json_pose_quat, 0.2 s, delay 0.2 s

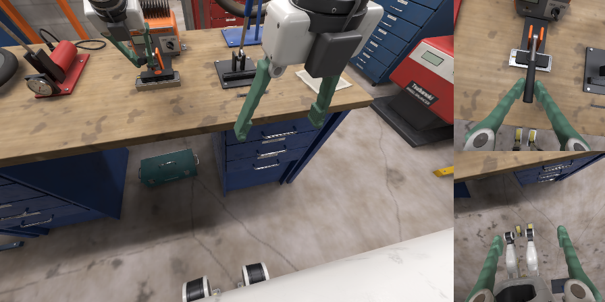R 407 -145 1043, 0 0 -100, 0 -100 0, 124. L 763 120 1004, 44 0 -90, 0 -100 0, 19. Camera 233 -15 1254, 55 -12 -83, -21 -98 0
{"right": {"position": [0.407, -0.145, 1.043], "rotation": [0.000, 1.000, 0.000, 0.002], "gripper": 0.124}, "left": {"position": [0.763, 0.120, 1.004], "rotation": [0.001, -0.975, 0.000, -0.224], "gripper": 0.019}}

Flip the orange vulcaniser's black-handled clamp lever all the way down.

{"right": {"position": [0.408, -0.145, 1.042]}, "left": {"position": [0.755, 0.121, 0.948], "rotation": [0.002, -0.983, 0.001, -0.184], "gripper": 0.000}}
